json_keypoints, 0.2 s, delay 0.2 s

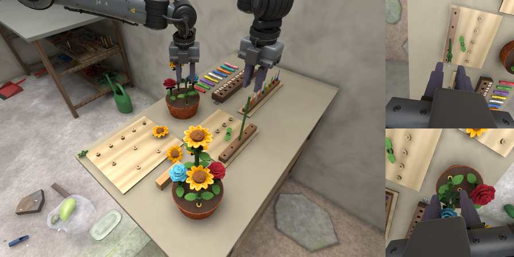R 87 33 190, 0 0 -100, -40 -92 0, 35. L 293 168 261, 1 -2 -100, -87 -50 0, 24. Base. Camera 723 -150 601, -67 22 -71, 32 95 -2
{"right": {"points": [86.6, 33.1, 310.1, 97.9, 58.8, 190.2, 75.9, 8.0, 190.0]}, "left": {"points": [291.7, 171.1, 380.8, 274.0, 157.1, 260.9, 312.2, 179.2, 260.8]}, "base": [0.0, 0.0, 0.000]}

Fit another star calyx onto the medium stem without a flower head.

{"right": {"points": [86.7, 33.8, 310.1, 100.4, 65.1, 190.3, 73.7, 3.3, 190.0]}, "left": {"points": [291.7, 171.1, 380.8, 274.0, 157.1, 260.9, 312.3, 179.1, 260.8]}, "base": [-0.2, -0.1, 0.000]}
